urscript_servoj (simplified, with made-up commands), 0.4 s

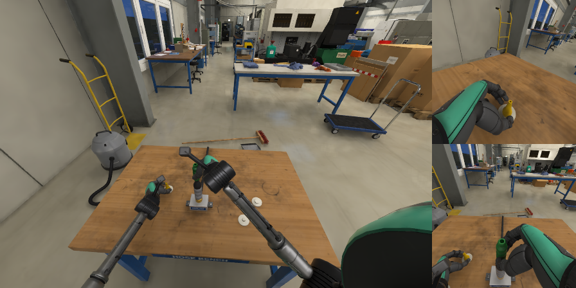R joints 8 12 -27 124 -11 -80 78, 478 -78 982, 35 43 -83, 79 -61 2, 17, tips 15 29 124, 24 61 126, 6 61 126, -10 42 56, -22 42 51. L joints 22 10 -35 68 -19 -34 106, 601 66 789, 44 -54 -72, -77 -64 0, 33, tips 16 -23 124, 24 -72 125, 7 -72 125, -10 -40 65, -21 -40 60. Torso joints 345. Camera 100 -27 1415, 75 -25 -61, -30 -95 1
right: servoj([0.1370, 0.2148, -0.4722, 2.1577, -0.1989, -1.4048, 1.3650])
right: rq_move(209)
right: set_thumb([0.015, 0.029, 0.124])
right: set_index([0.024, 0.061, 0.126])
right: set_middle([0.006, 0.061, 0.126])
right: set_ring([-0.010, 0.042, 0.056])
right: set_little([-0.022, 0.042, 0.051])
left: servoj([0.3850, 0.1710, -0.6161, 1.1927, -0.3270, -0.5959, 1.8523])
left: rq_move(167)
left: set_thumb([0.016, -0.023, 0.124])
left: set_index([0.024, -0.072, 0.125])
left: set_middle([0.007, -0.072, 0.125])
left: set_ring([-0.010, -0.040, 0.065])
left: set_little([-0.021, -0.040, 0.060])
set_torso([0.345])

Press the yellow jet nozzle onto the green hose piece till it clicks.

right: servoj([0.1193, 0.2189, -0.4743, 2.1384, -0.2063, -1.3703, 1.3746])
right: rq_move(247)
right: set_thumb([0.016, 0.044, 0.120])
right: set_index([0.023, 0.053, 0.123])
right: set_middle([0.006, 0.054, 0.122])
right: set_ring([-0.011, 0.042, 0.056])
right: set_little([-0.022, 0.041, 0.051])
left: servoj([0.3974, 0.1535, -0.6153, 1.1568, -0.3454, -0.5822, 1.8649])
left: rq_move(166)
left: set_thumb([0.015, -0.022, 0.124])
left: set_index([0.024, -0.071, 0.125])
left: set_middle([0.007, -0.071, 0.125])
left: set_ring([-0.010, -0.040, 0.066])
left: set_little([-0.021, -0.039, 0.060])
